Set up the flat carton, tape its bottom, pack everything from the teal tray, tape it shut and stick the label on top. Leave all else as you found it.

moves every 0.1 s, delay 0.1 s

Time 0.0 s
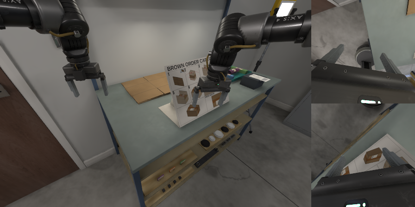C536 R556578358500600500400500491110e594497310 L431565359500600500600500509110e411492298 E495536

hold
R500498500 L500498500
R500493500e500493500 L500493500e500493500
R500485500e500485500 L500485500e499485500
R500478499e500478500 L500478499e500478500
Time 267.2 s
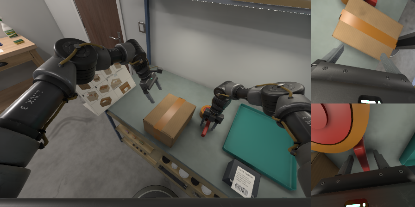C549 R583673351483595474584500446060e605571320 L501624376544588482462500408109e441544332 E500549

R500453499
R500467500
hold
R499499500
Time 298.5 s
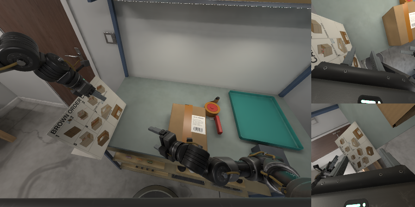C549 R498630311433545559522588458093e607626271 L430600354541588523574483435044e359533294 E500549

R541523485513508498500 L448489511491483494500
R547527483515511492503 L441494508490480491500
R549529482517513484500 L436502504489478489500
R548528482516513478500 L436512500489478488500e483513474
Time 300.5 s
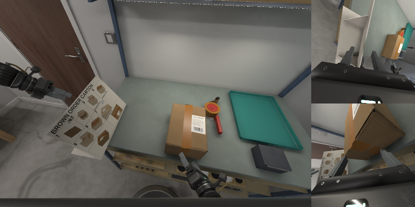C549 R537652297477539589567573485099e610628212 L388606356553581525585450484051e347541276 E500549

R500500500
hold
hold
R501512507
R502523513500501500500
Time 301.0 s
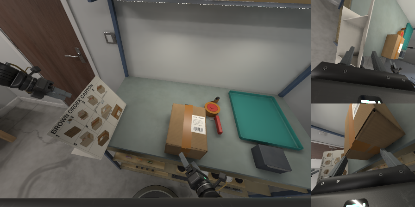C549 R537652297477539589567573485099e610628212 L388606356553581525585450484051e347541276 E500549

R504521517
R504511517
R504504519
R503501520e504502520
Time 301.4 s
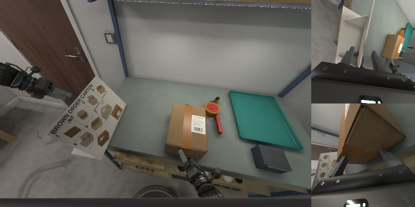C549 R538659304478539589566573485099e610629218 L388606356552581525585450484051e347541276 E500549

R503500524
R503500527
R504500531
R504500534
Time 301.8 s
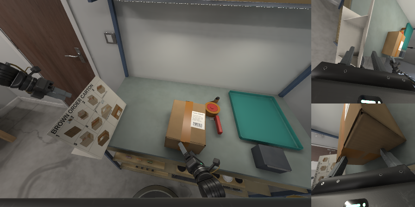C549 R539660314477539589566573485099e612630226 L388606356553581525585450484051e347541276 E500549

R505500539
R505500541
R506500543
R505500545e505494538
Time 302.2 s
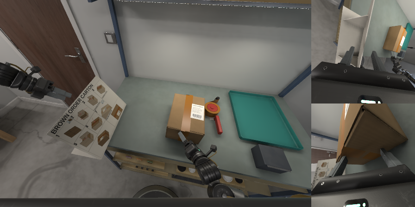C549 R541659332478539589566573485099e613629242 L388606356552581525585450484051e347541276 E500549

R505500545
R505500545
R505500544
R505499542 L500500500
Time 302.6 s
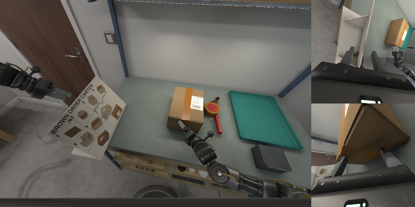C549 R543660348477539589566573485099e614627253 L388606356552581525585450484051e347541276 E500549

R505499539
R505500536
R504500533
R503500529
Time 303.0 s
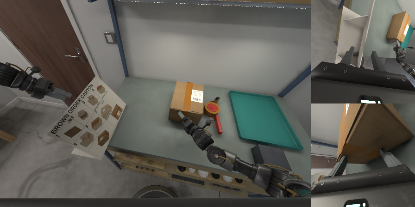C549 R545660364477539589566573485099e613625264 L388606356552581525585450484051e347541276 E500549

R502499523
R502499516
R500498502
R497495488
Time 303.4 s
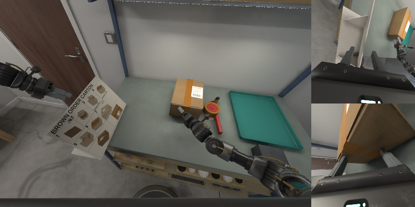C549 R546659372477539589567573485099e612624270 L388606356553581525585450484051e347541276 E500549

R493487470
R494478462500501500500
R511470472500504500500
R532467491500507500500e524485493
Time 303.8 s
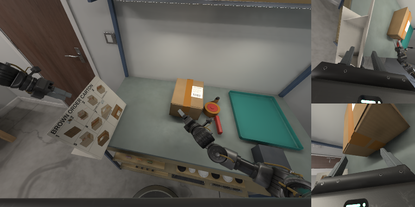C549 R544653361478540589566573484099e614624265 L388606356553581525585450484051e347541276 E500549

R545465502500509500500
R547465505500509500500
R546465504500509500500
R546464503500509500500
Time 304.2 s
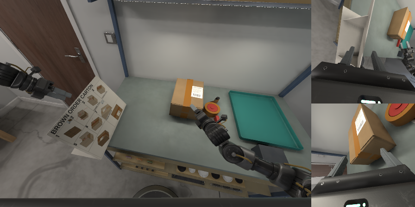C549 R561639361489540591564573476099e624617262 L388606356553581525585450484051e347541276 E500549

R545465502501509500500
R542467502501509500500
R527479502500506500500
hold
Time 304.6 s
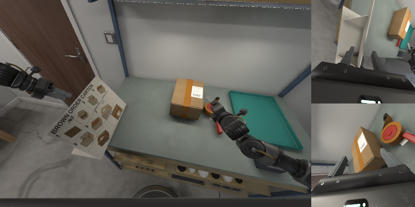C549 R579625362500539592560573469099e636606261 L388606356553581525585450484051e347541276 E500549

hold
hold
hold
L511516504
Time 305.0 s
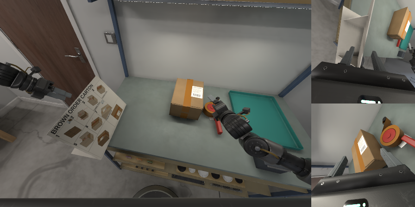C549 R580624362501540592560573468099e637603261 L388606356553581525585450484051e347541276 E500549

R501500500 L521533509500499500500
L524539511
L521534511
L515524507
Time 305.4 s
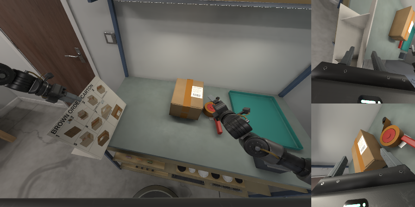C549 R580624362501540592560573468099e637603261 L396618359552582525585450484051e349545280 E500549

L509514503
L503505501
L501501500
hold
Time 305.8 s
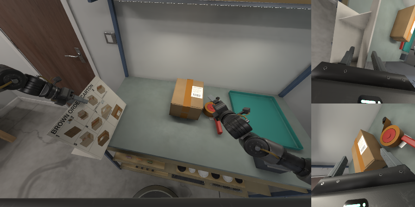C549 R580624362501540592560573468099e637603261 L399623361552581525585450485051e351548284 E500549

L500500500500500500460
L500500500500500500460
L500500500500500500460
L500500500500500500460
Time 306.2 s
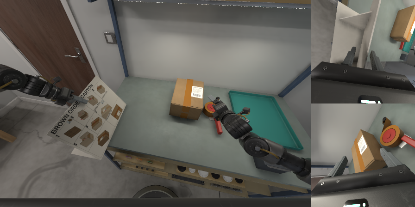C549 R580624362501540592560573468099e637603261 L399623361552581525585450485036e351548284 E500549

L500500500500500500471
hold
hold
L500501500
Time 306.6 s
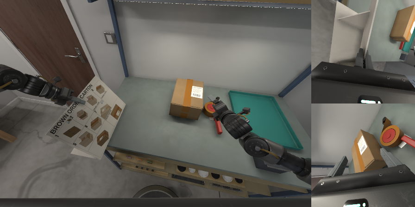C549 R580624362501540592560573468099e637603261 L399623361552581525585450484003e350548284 E500549

hold
L500497500
L500492500
L500483500
L501475500
L501475499
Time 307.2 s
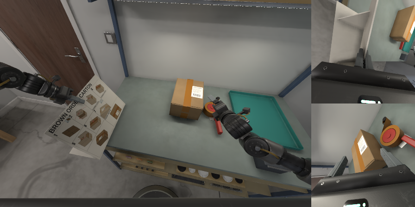C549 R580624362501540592560573468099e637603261 L399620361552582525586450485003e351547283 E500549

L500478500
L500488500
L500495500
hold
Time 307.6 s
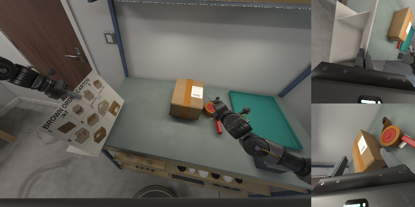C549 R580624362501540592560573468099e637603261 L399612361552582525585450485003e350544283 E500549

hold
L500499500
B500500496
B500500484
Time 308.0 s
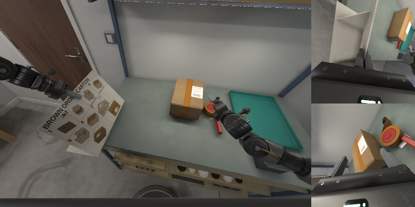C549 R580624362501540592560573468099e637603261 L399612361552582525585450485003e350544282 E500549

B500500466
R502500499 L503499501 B500500451
L504498501500501499500 B500500439
R504501499 B500500433
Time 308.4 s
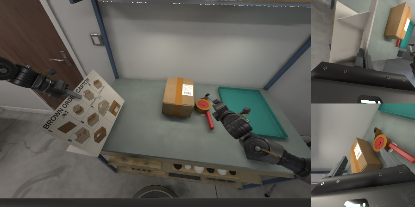C549 R580624362501540592560573468099e637603264 L399613361552582525585450484003e349544279 E500549

B500500432
L501499499 B500500438
B500500448
L499499499 B500500462
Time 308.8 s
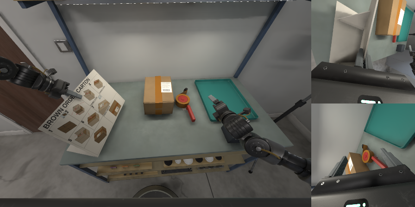C549 R580625361501540592560573468099e637603264 L399612361553581525585450484003e349544280 E500549

R498499500 L498499499 B500500481
L497499498
R497499500
hold
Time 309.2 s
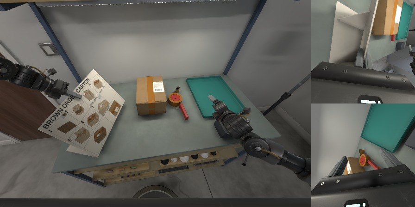C549 R580624362501540592560573468099e637603261 L399612361553581525585450484003e350544283 E500549

hold
hold
L502499498
L508499489500504500500
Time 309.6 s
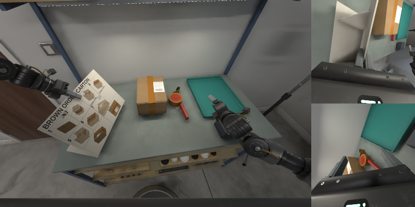C549 R580624362501540592560573468099e637603261 L399612361553581525585450484003e350544282 E500549

L514500479500507499500
L516500473500509499500
L515501471500510499500
L514500470500512500500
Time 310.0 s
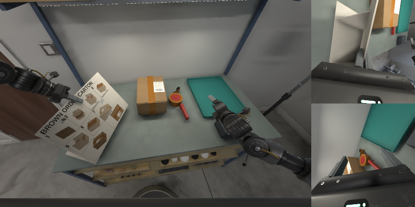C549 R580624362501540592560573468099e637603261 L404613353555581520583450475003e349545280 E500549

L514500469499513500500
L514500470499513499500
L514501470500513499500
L516501471500514499500
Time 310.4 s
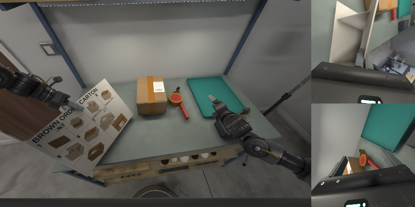C549 R580624362501540592560573468099e637603261 L411613339558581508576450459003e347545276 E500549

L519500474500515500500
L522500479500516500500e504495510
L526500484500516499500e509493516
L529500490499516499500e513495524
